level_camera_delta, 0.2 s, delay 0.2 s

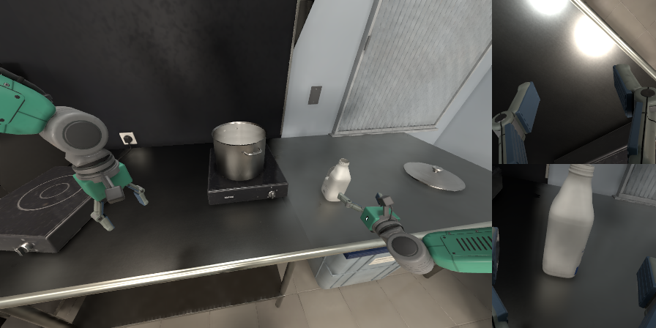R 405 433 421, 1 9 100, 100 0 -1, 116. L -296 332 264, 0 100 0, -49 0 -87, 72. Base. Camera 486, 0 58 82, 100 0 0

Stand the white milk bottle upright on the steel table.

done
